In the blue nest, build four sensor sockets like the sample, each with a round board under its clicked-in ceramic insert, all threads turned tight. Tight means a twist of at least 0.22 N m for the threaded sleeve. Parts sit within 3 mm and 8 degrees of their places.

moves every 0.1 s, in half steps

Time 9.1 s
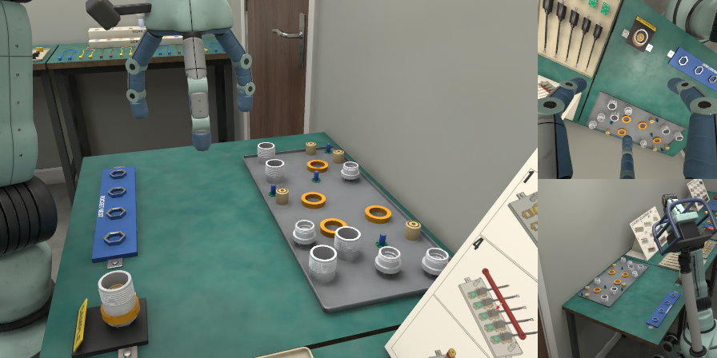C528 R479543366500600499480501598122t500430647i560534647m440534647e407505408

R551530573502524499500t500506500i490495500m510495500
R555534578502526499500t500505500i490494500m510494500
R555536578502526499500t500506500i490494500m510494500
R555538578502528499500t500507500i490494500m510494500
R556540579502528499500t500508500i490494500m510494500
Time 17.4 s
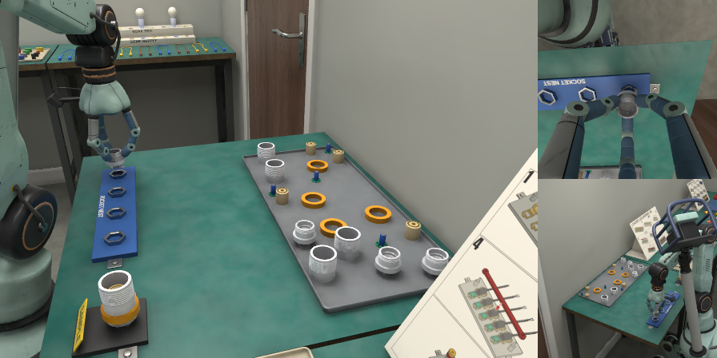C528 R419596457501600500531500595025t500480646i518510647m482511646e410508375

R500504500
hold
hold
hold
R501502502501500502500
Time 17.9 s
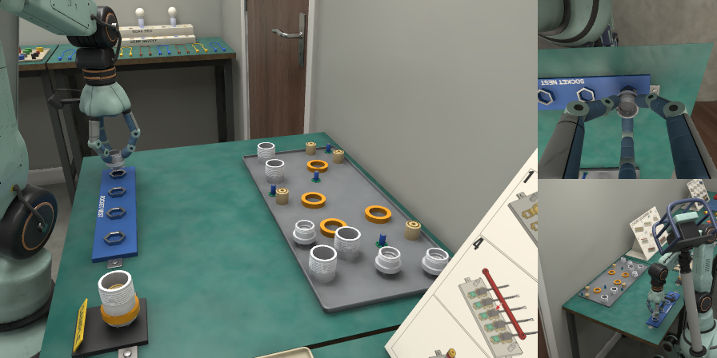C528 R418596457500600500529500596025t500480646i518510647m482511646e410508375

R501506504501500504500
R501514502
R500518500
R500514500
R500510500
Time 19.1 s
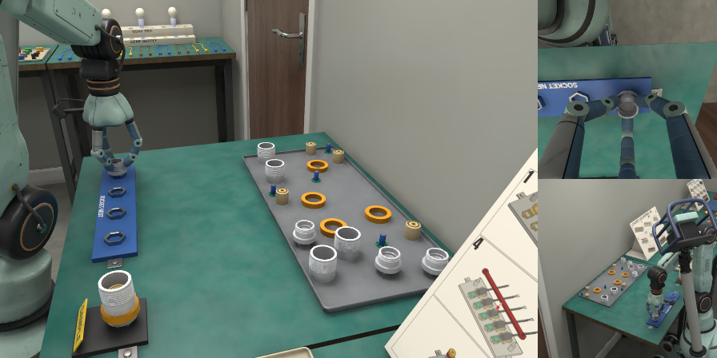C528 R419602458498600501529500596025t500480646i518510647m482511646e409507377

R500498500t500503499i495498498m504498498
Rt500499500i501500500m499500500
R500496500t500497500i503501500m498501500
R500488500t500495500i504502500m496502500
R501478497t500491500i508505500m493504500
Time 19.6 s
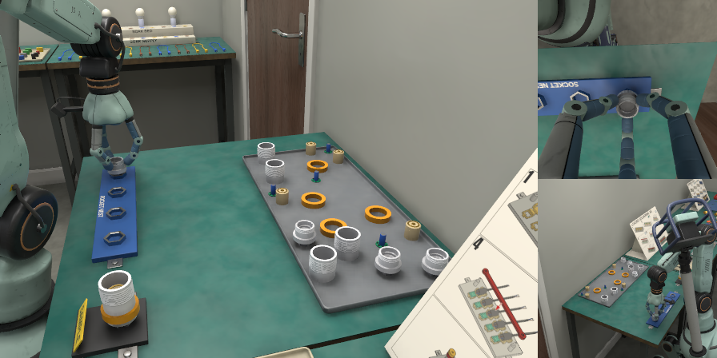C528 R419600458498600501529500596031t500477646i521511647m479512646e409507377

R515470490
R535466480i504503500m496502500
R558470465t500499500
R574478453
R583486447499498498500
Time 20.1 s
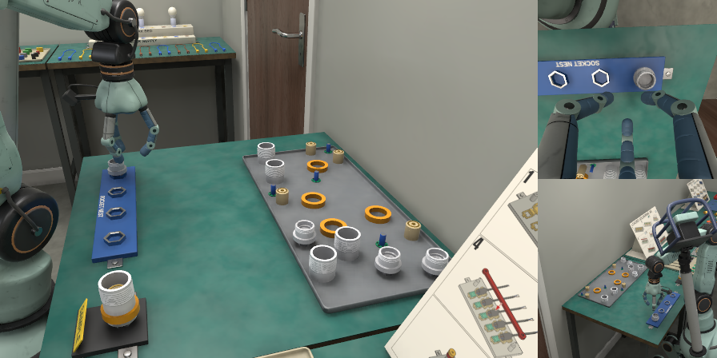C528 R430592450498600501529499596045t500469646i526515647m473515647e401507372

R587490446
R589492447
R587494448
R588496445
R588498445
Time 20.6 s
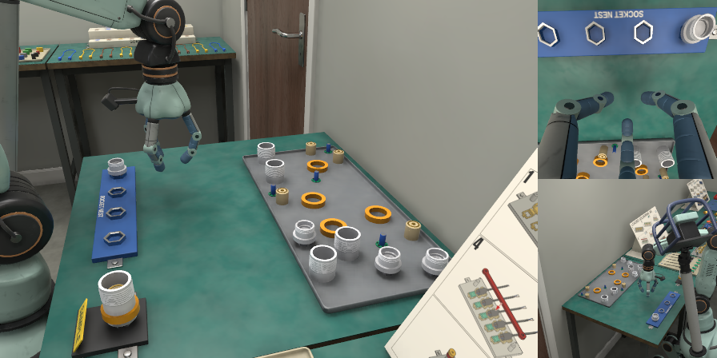C528 R454590435498600501528500596045t500470646i526515647m473515647e389505383

R590500445499500496500
R590500445
R588502445
R588504445
R587504446499498498500
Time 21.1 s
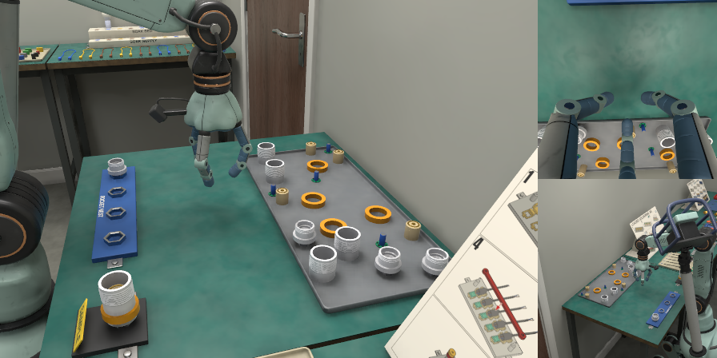C528 R478590420498600501528499596045t500470646i526515647m473515647e398504398

R587504446
R588508445
R588510445497500497500
R583512449
R575512455
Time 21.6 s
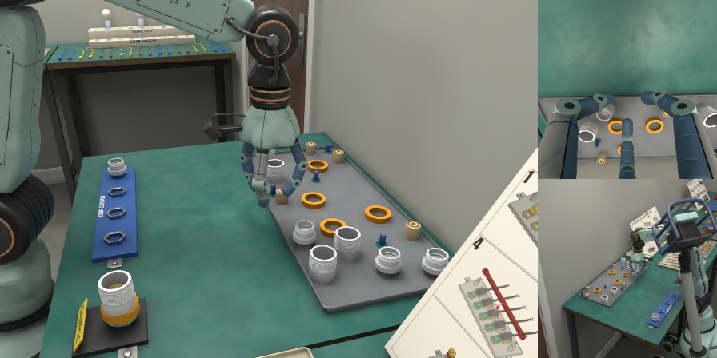C528 R501591406499600501527500596045t500470646i526515647m473515647e418507403

R564514459499498498500
R550514468
R535514478
R521514488
R511510494
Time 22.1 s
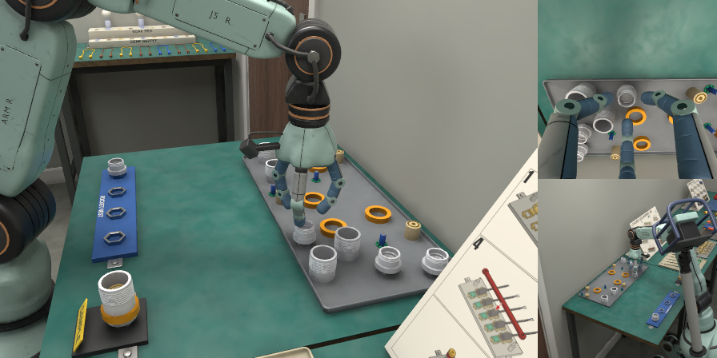C528 R513595398499600500526500597045t500470646i526515647m473515647e430511402

R504508499
R500506500
hold
hold
R500508500
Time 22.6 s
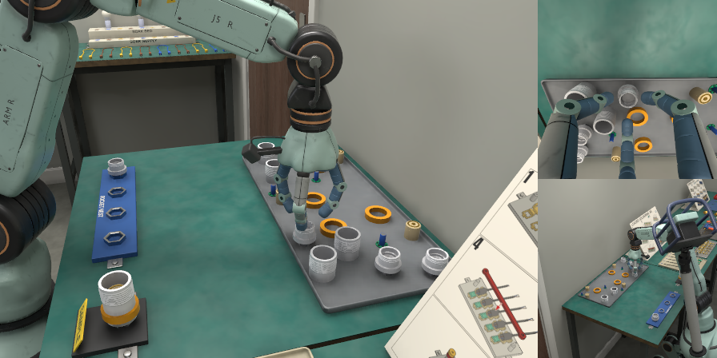C528 R514596398500600500526500596045t500470646i526515647m473515647e430512402

R501516502
R501522502
R500524500
R500520500
R498514501
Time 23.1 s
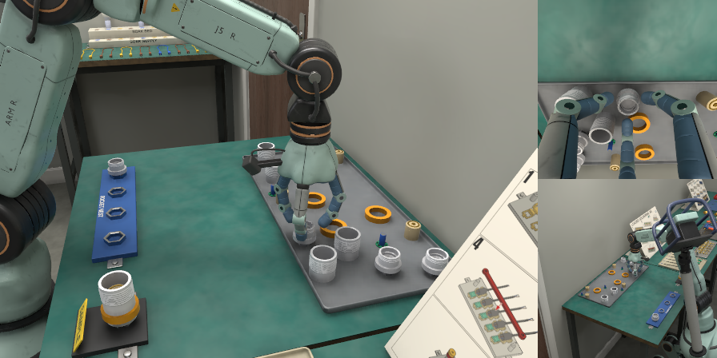C528 R514602398500600500526500596045t500470646i526515647m473515647e432512402

R500508500
R500506500
hold
R500500500
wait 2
Rt500504500i495497500m504498500
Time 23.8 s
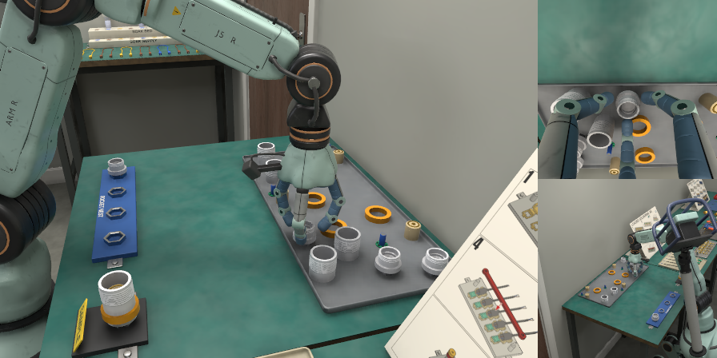C528 R514603398500600500526500596045t500470646i526515647m473515647e432512402

hold
Rt500504500i495497500m504498500
Rt500504500i495497500m504498500
Rt500504500i495497500m504498500
Rt500504500i495497500m504497500
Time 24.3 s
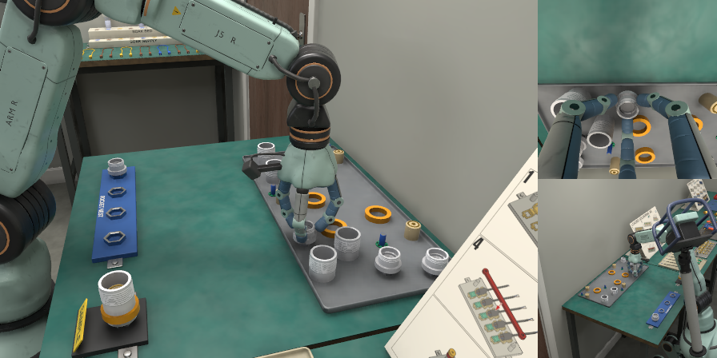C528 R514603398500600500526500596032t500476646i520511647m479512647e432512402

Rt500504500i495497499m504497500
Rt500504500i499499499m501500500
Rt500504498i493496497m506497497
Rt500508496i487493493m513493493
Rt500512494i482490490m518490490
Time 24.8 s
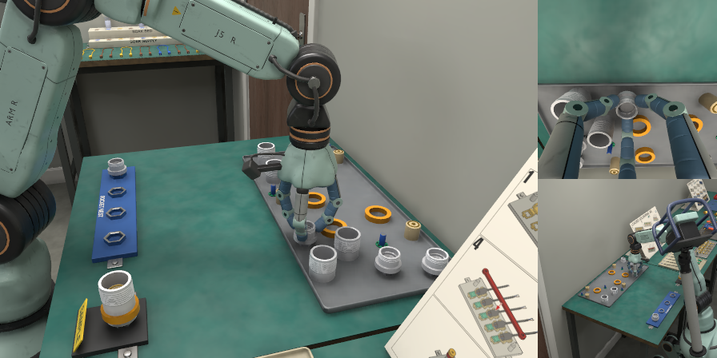C528 R514603398500600500526500596027t500479646i517510647m481511646e432512402

R500494500m517491492
R498486501i483491491
R489474504500498500500
R476468511500494500500
R455468521500492500500
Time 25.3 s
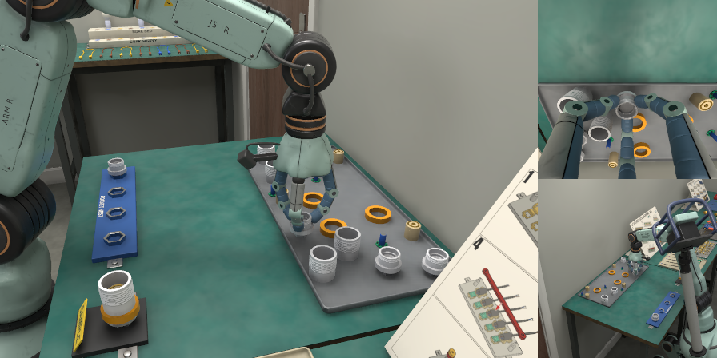C528 R511598399500600500524500597025t500479646i517509646m481511646e428511402

R432472530500492500500
R417478536500490500500
R410484540500490500500
R409488541501492502500
R405488542501490502500
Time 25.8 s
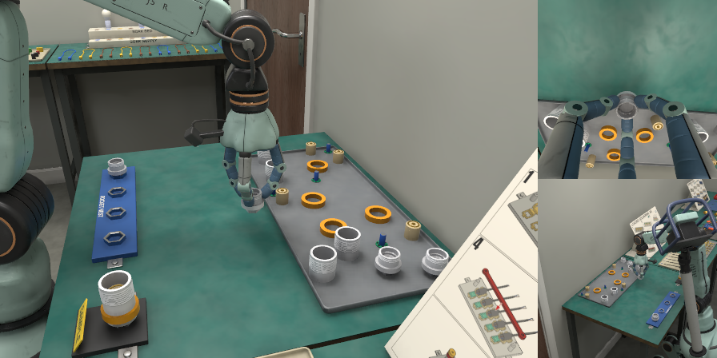C528 R489593409501600500516500599025t500479646i517509646m481511646e406505402

R407492542501490502500
R407494542501490502500
R405496542501490502500
R404498540501490502500
R405498542501490502500
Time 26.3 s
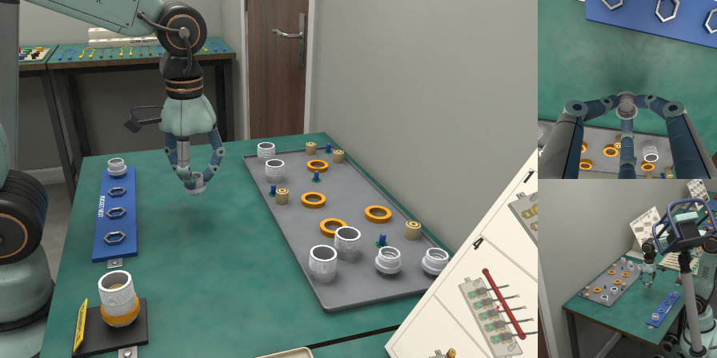C528 R463591420501600500506500600025t500479646i517509646m481511646e385504391

R407500542501492502500
R405502542501492504500
R407504542501490504500
R412506539501490502500
R418508537501490502500
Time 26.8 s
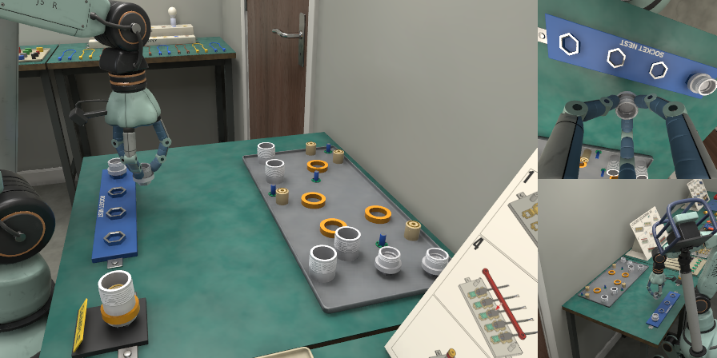C528 R440592430501600500499500600025t500479646i517509646m481511646e383509367

R430510531501490504500
R445512525501490502500
R461512517501492502500
R476512511501492502500
R489512506501492502500
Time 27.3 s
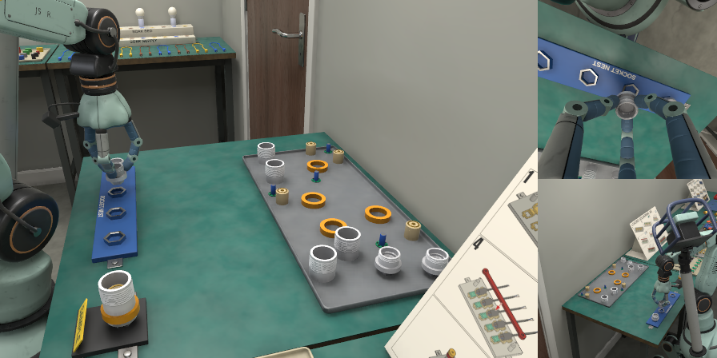C528 R425595437501600500490500599025t500479646i517509646m481511646e395512358

R497508503501494502500
R498504501
R500502500
R500502500
hold
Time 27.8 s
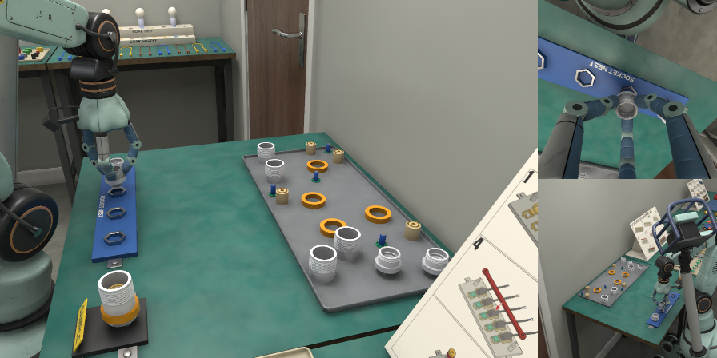C528 R424597438500600501486499599025t500479646i517509646m481511646e395512359

R500500500
Ri483492492m517493492
hold
R498502501
R497506503501498502500
R499514503
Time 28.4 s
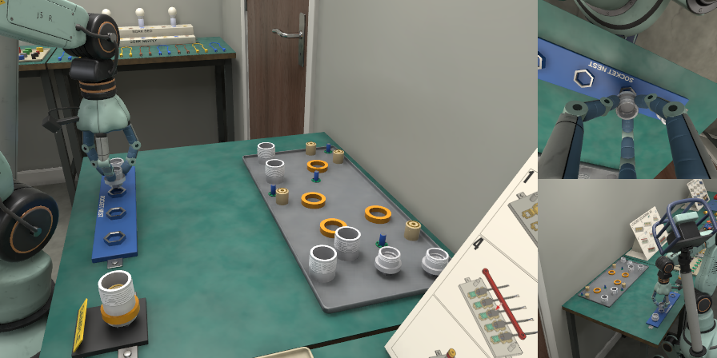C528 R424597438499600501486499599025t500479646i517510647m481511646e395511359

R500518500
R500516500
R500512500
R500508500
R500506500
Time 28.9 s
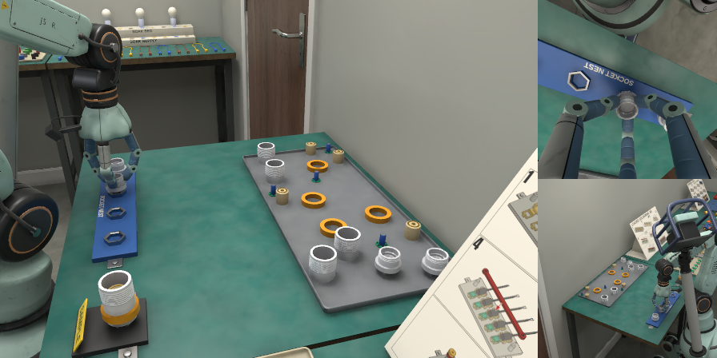C528 R424601438499600501486499599025t500479646i517510647m481511646e395511361

R500506500
hold
hold
hold
Rt500505498i491496496m509495496
R500498500t500499500i499500500m501500500
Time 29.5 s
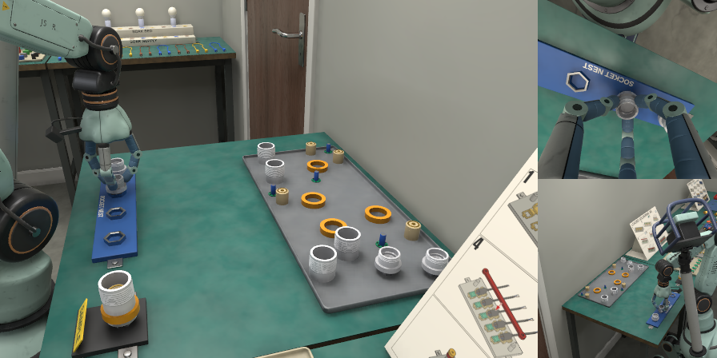C528 R424602438499600501486499599026t500479646i517510647m481511646e395511361

Rt500498500i502501500m498501500
R500496500t500496500i503502500m497502500
R500486500t500492500i509505499m493504499
R501476497500502500500t500492501m493504500
R516468492500504500500t500495501i506504500m496502501
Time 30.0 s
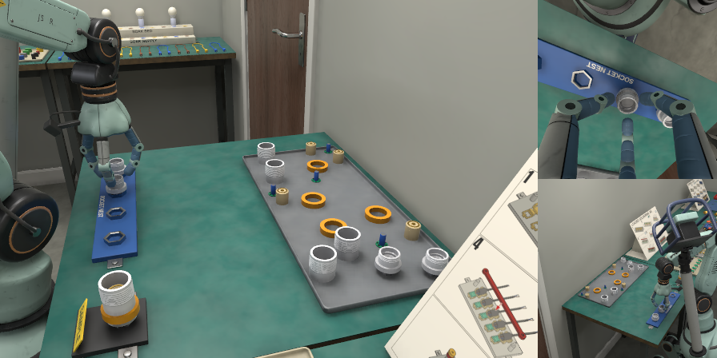C528 R424598437499600501487499599044t500470646i526515646m474515646e394511360

R539464483498506501500i502501500
R565468469498510501500
R585476459499512498500
R596484453499514498500
R601490451499514498500
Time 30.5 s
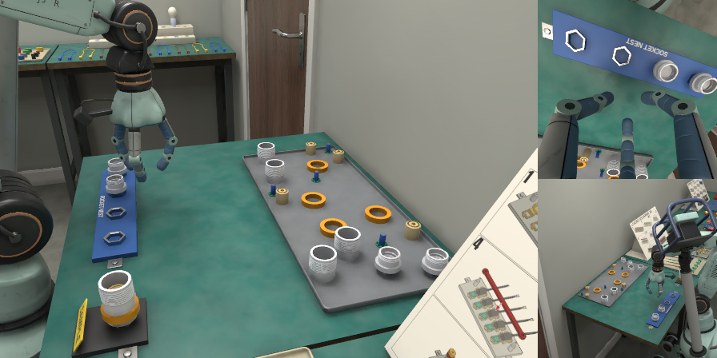C528 R442591429498600501496499600045t500469647i527515646m474515647e379507374

R601492451499514498500
R601494451499512498500
R601498451499512498500
R601500451497514499500
R602500449497514497500
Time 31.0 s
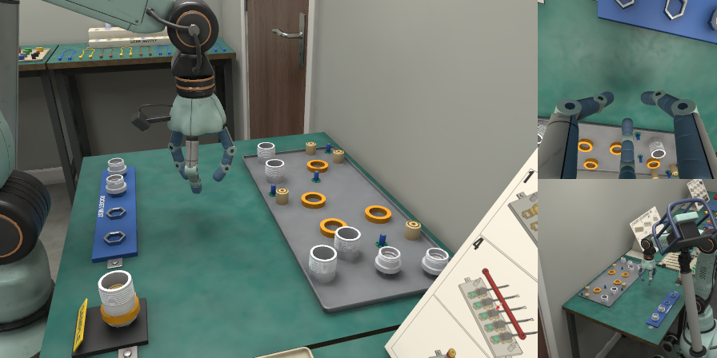C528 R472589414498600501509499600045t500469647i527515646m474515647e389504397

R601500451499514496500
R599500452499514498500
R601502451497514499500
R601506451497512499500
R599506452499512498500
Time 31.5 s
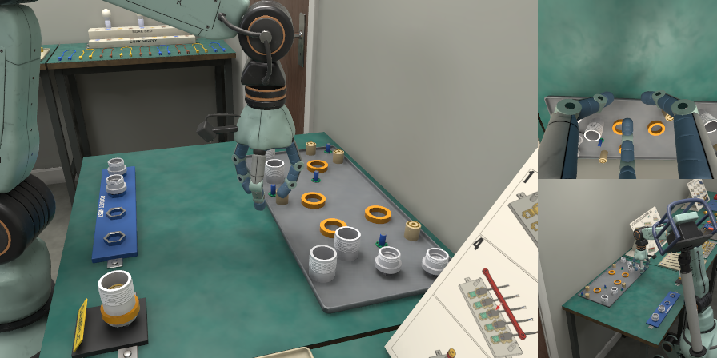C528 R500589400498600501522500598045t500469647i527515646m474515647e414506402

R600506454499514498500
R602508453499514498500
R602510453499514498500
R598510453499512498500
R594512454499512496500
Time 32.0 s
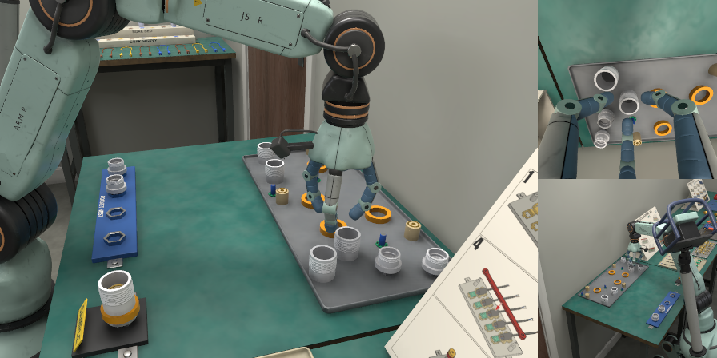C528 R527591387499600501534500594045t500469647i527515646m474515647e440516399

R589514458499514498500
R573514466499514498500
R557514474499512498500
R538512481499512498500
R525514488499514498500
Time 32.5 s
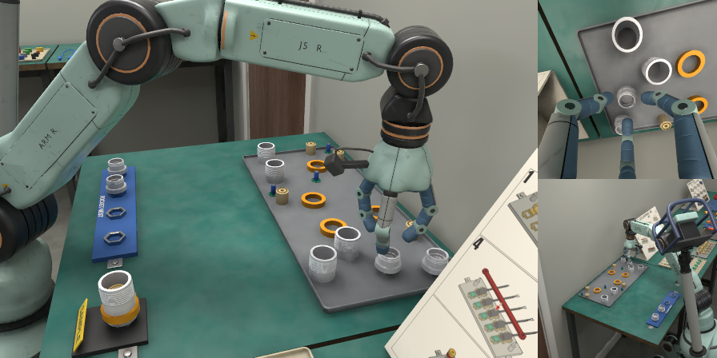C528 R543594379500600501546500589045t500469647i527515646m474515647e457529393

R513512495499512498500
R504508499499508498500
R500504500
R500502500
hold
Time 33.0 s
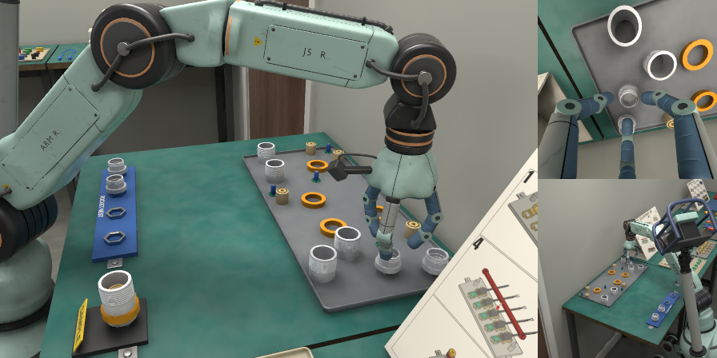C528 R544596379501600500550499587045t500469647i527515646m474515647e458530393

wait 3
R501506502
R500514504
R500522504
R500522500
R500518500
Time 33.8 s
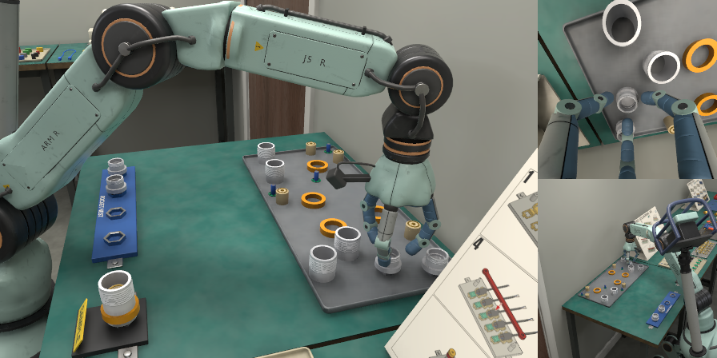C528 R544600379501600500550500587045t500469647i527515646m474515647e458530393

R500514500
R500508500
R500504500
R500502500
hold
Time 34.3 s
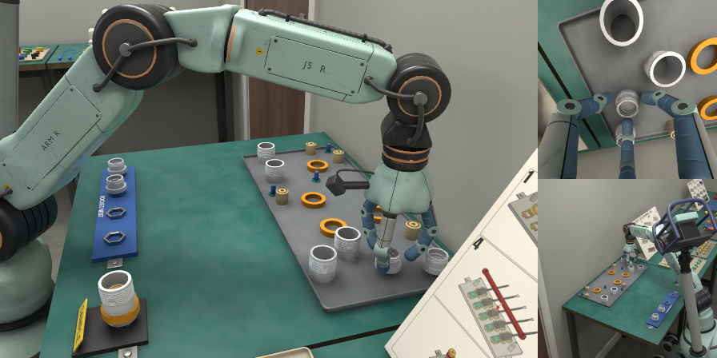C528 R544602379501600500550499587045t500469647i527515646m474515647e459531393

hold
Rt500505500i496498500m505497499
hold
Rt500505500i496498500m505497500
Rt500505500i496498500m504497500
Rt500505500i496498500m504498500
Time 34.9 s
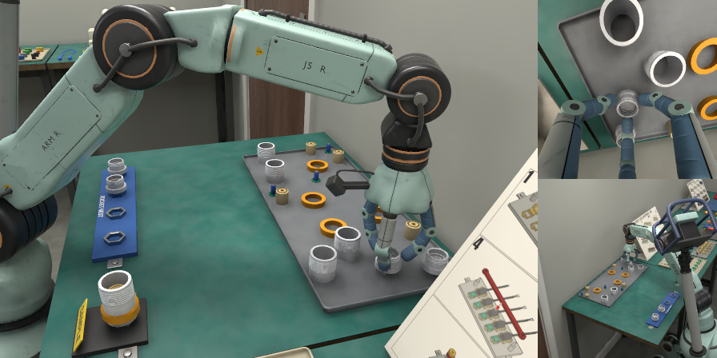C528 R544602379501600500550499587034t500475647i522513646m479512647e459531393

Rt500505500i496498500m505497500
Rt500505500i496498500m505497500
Rt500502499i498499499m503498499
Rt500507497i491495496m509495495
Rt500512494i485491492m515491491
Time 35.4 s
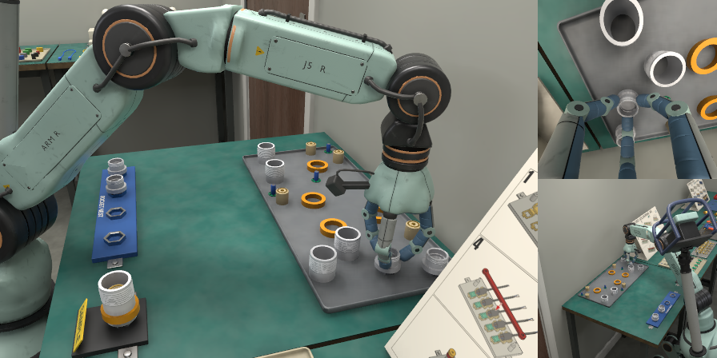C528 R544602379501600500550499587027t500479647i520511646m482510646e459531393

Rt500513494i484490492m516491491
R500494500i484491492
R500484500
R500468500m514491492
R496454501
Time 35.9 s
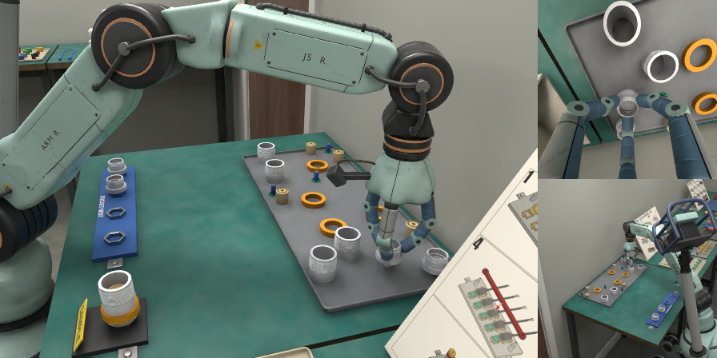C528 R544597380501600500550500587025t500480646i519511646m483510646e458530393

R475446507
R449444517501498502500
R423456527
R407472531500498500500
R398482534
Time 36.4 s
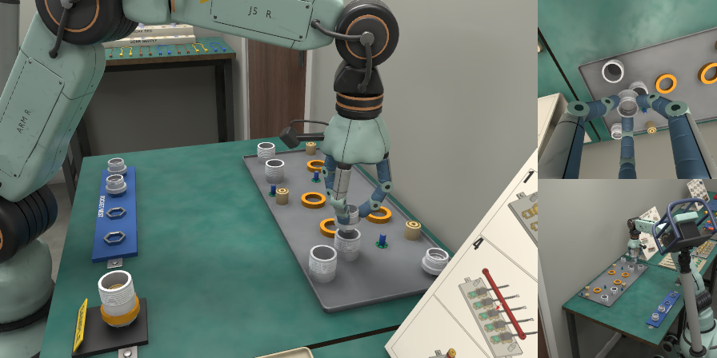C528 R525586386501600500549499587025t500480646i519511646m483510646e442518397

R398488534500496500500
R399494534
R398496534
R398498534499498503500
R398500534
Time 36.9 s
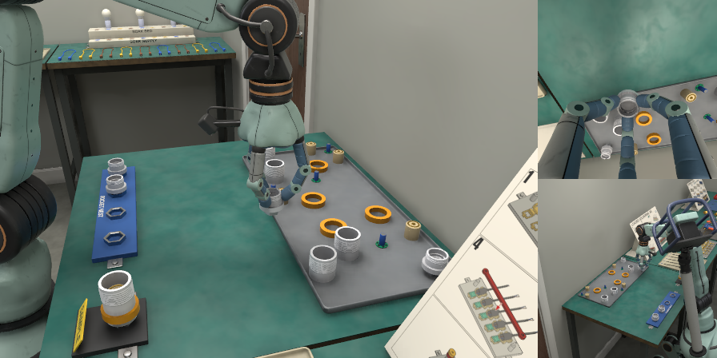C528 R497585395501600500547500589025t500480646i519511646m483510646e414506402

R398502534501498502500
R398504534
R398506536501498502500
R398508534501496504500i485490492m513492493
R399510534
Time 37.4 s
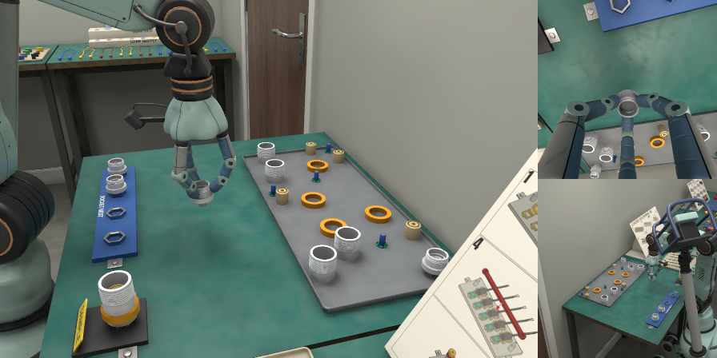C528 R469587404501600500544500590025t500480646i519511646m483510646e387504401

R400510536501498502500
R400510536
R399514534501498502500
R403516532
R411516531501498502500
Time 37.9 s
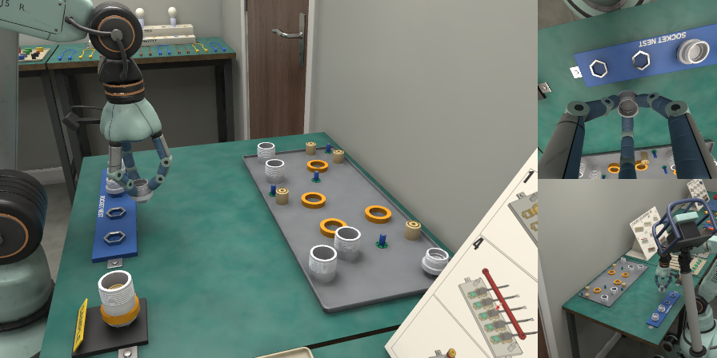C528 R442591413501600500543500590025t500480646i520511646m483510646e363509384

R428516525
R444514521501498502500
R461514515501496502500
R474514510
R488510507
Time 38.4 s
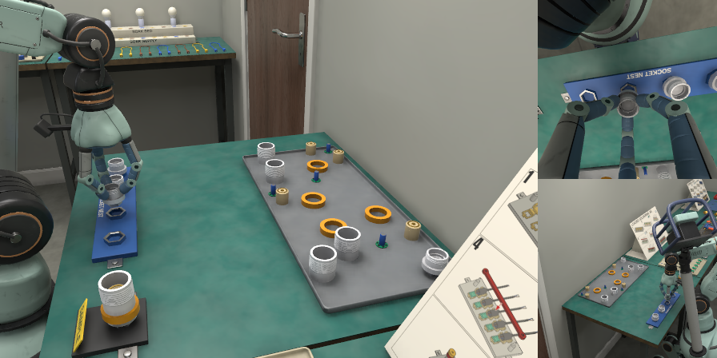C528 R430596417501600500541499591025t500480646i520511646m483510646e364515362

R497508503
R498506501501498502500
R500502500
hold
hold
hold
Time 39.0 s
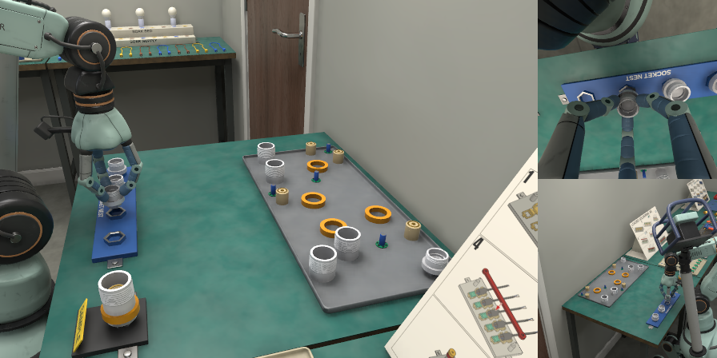C528 R429597418500600500540500592025t500480646i520511646m483510646e365514363

R503504501501500502500
R503506501500500504500
R503512501
R500516500
R499516498
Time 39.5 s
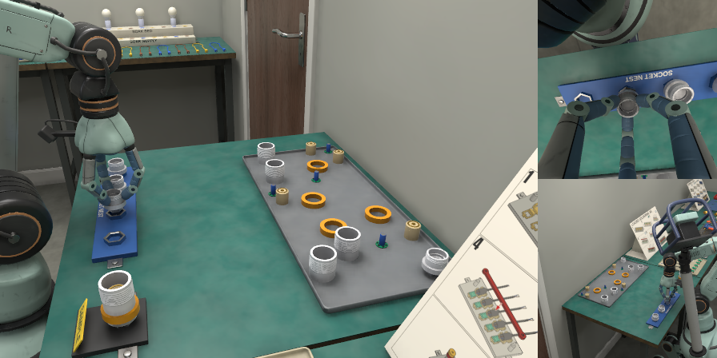C528 R430599418498600500540501592025t500480646i519511646m483510646e365513366

R500510500
R500508500
R500508500
hold
R500502500
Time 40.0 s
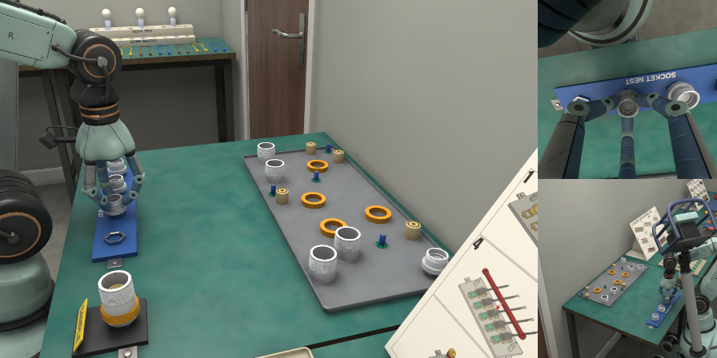C528 R430601418498600500540501592025t500480646i519511646m483510646e366513367

hold
hold
Rt501510495i488493494m509494495
R500498500t500503499i496498499m503498499
Rt500499500i501500500m499500500
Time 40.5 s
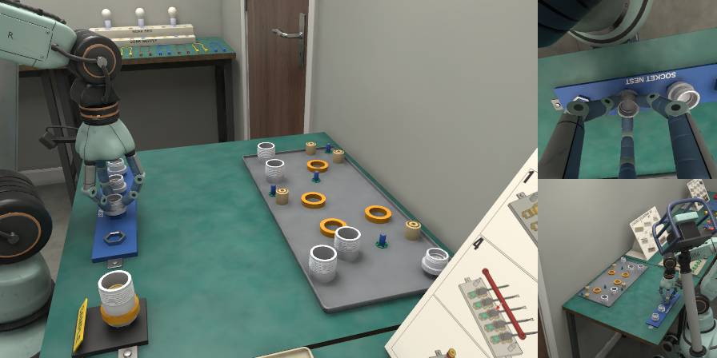C528 R430601418498600500540501592027t500479646i520511646m482510646e366513367

R500496500t500497500i503501500m498501500
R500488500t500495500i504502500m496502500
R504478499500502500500t500491500i508505500m492505500
R518468496500504500500i505504500
R537464490500504500500i503502500m495503500
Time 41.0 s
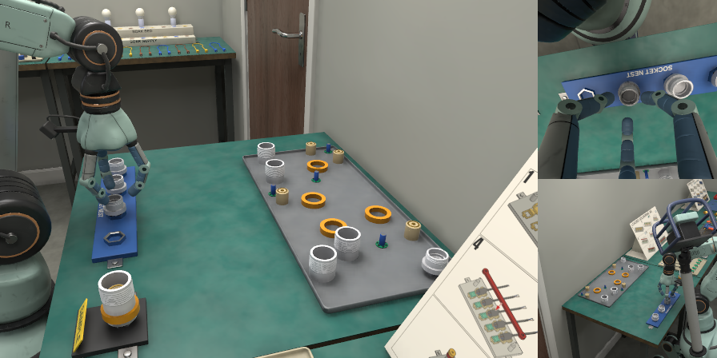C528 R432595417499600500542500591044t500470647i527515646m475515646e364513368

R564470482498506501500t500499500
R587478476499510498500
R598484471499510498500
R599490469499510498500
R600494471499510498500
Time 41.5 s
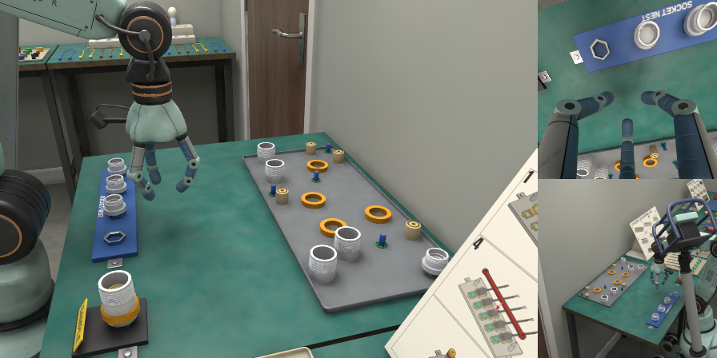C528 R457590410498600500550501587045t500469647i527515646m474515646e373506394

R602494470499510498500
R602496470499510496500
R601498468499510496500
R600498471499510498500
R599500473499510498500
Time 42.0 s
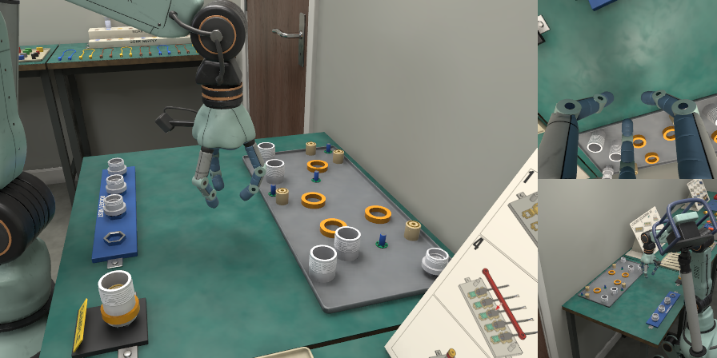C528 R484589401499600500558501582045t500469647i527515646m474515646e399504402

R601500473499510496500
R600500471499508496500
R600502471499508498500
R600504471499510498500
R601504473499510498500
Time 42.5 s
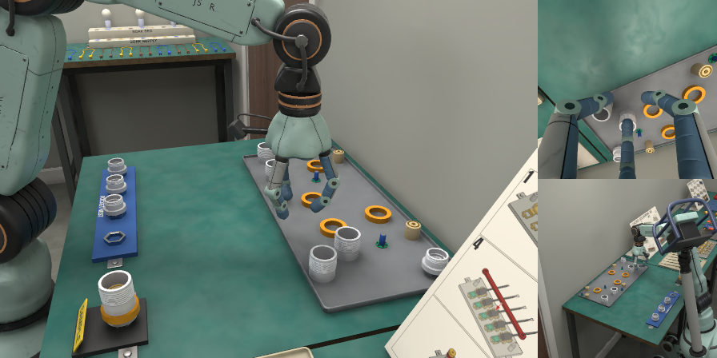C528 R512589393499600500565501576045t500469647i527515646m474515646e425509401

R599504473501510497500
R599506473500510496500
R600506471499510496500
R600508471499510498500
R598510471499510498500
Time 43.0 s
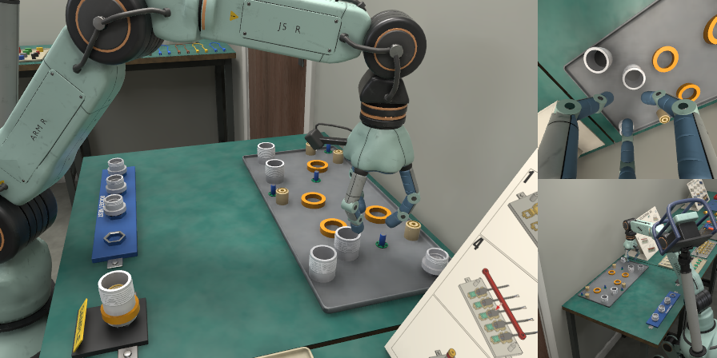C528 R540591385500600500572500570045t500469647i527515646m474515646e451523397

R595512473499510498500
R587512476501508497500
R575512478500510496500
R556512483500510496500
R537512490500508494500
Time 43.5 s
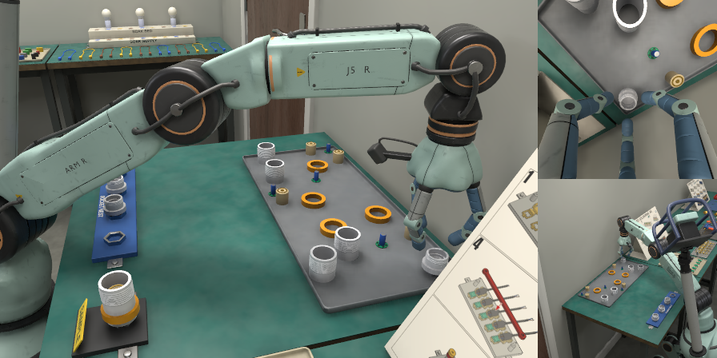C528 R559594379502600500578498563045t500469647i527515646m474515646e472548390

R526512495500508494500
R514508497499508496500
R506508498499506498500
R500506500500504500500
R500502500
